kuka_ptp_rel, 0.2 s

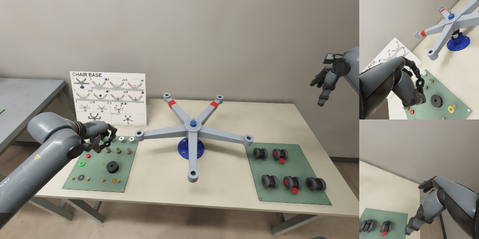R joints -2 70 22 108 50 -87 39, 498 -578 371, 0 -1 -100, 82 -57 0, 96, tips 17 -13 122, 29 106 123, 6 107 125, -18 107 121. L joints 13 53 -24 125 44 -68 19, 532 195 208, 1 0 -100, -88 47 0, 12, tips 17 -26 108, 25 -64 109, 6 -45 65, -13 -42 58. Torso joints 681. Base. Head -10 46. Camera 129 -14 711, 69 -12 -72, -18 -98 0

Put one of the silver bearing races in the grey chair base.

R: PTP_REL {A1 -0.06, A2 -0.02, A3 0.08, A4 0.07, A5 0.00, A6 -0.03, A7 0.00}
L: PTP_REL {A1 6.88, A2 -4.09, A3 -4.67, A4 -0.97, A5 -1.50, A6 -3.73, A7 2.95}
L: GRIP(0.0)
